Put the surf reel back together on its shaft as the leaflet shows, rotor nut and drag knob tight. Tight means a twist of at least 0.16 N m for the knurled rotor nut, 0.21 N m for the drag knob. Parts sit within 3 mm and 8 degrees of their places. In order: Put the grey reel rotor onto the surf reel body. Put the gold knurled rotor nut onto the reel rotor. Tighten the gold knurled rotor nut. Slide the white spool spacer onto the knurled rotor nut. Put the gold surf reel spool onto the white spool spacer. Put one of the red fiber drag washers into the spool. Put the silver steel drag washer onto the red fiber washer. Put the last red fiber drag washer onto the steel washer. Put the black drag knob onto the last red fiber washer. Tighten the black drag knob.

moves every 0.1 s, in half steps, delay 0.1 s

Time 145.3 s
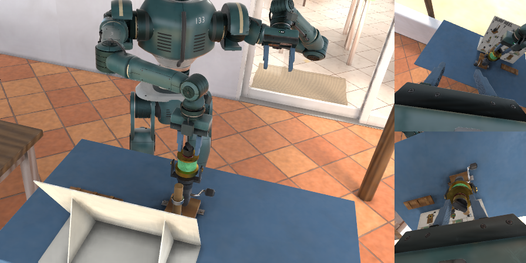C534 R512684492500600500598500481042e448632532 L578637545495570429400500507068e629644620

R500502500498398499500
R500500500501410498500
R500500500501430498500
R500500500500460500500
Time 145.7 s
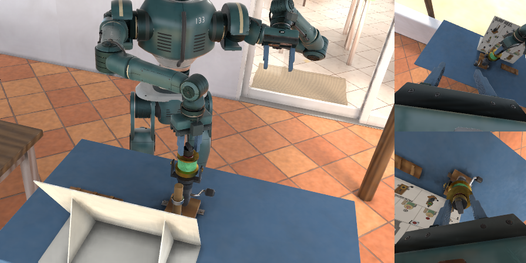C534 R512684492500600500586500551042e448632532 L578637545495570429400500507068e629644620

hold
R500500500500498500500
R500500500
R500500500500500500460
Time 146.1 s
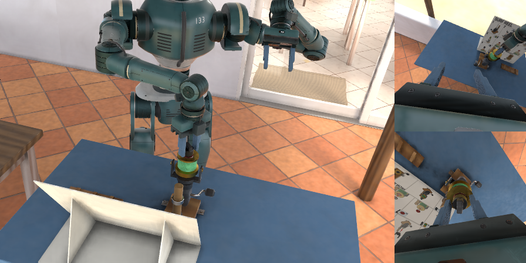C534 R512684492500600500575500566042e448632532 L578637545495570429400500507068e629644620

R500500500500500500460
R500500500500500500462
hold
R502500501500502500500
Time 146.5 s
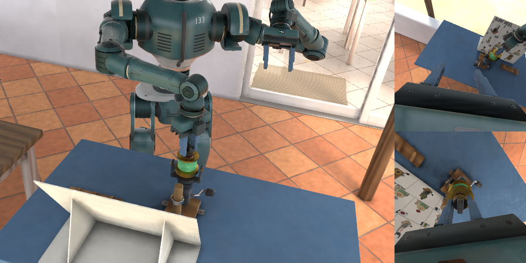C534 R511684492500600500575500566030e448632532 L578637545495570429400500507068e629644620

R502500501500522500500
R502500501500548500500
R502500501500580500500
R502500501499604502500
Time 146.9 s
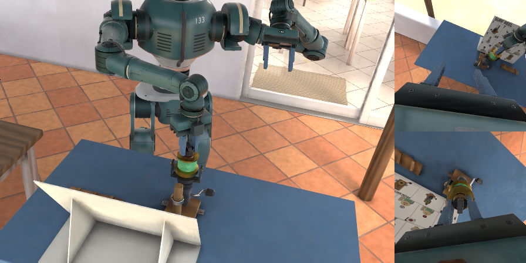C534 R512684492500600500589500546030e448632532 L578637545495570429400500507068e629644620

R502500501499614502500
R502500501499618502500
R501500503499620502500
R501500503501618503500
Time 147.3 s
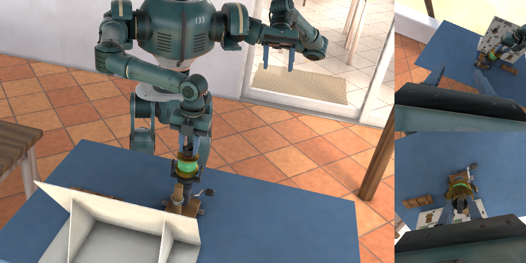C534 R512684492500600500593500463030e448632532 L578637545496570429400500507068e629644620

R501500503501618503500
R501500503501618503500
R501500503501616503500
R501500503502618501500
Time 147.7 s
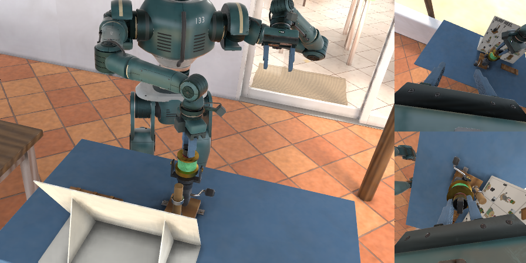C534 R512684492500600499531499405030e448632532 L578637545495570429400500507068e629644620

R501500503502620501500e502490501
R501500503502618501500
R501500503502618501500
R501500503502618501500
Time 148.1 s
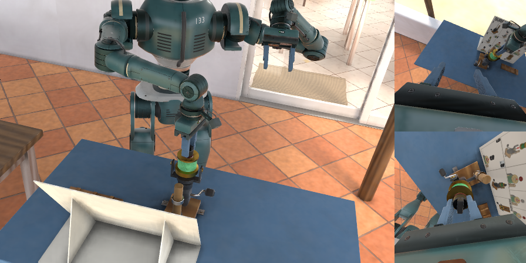C534 R512684492500600499446499416030e448630532 L578637545496570429400500507068e629644620

R501500503502618501500
R501500503502618501500
R501500503502618501500
R501500503502620501500
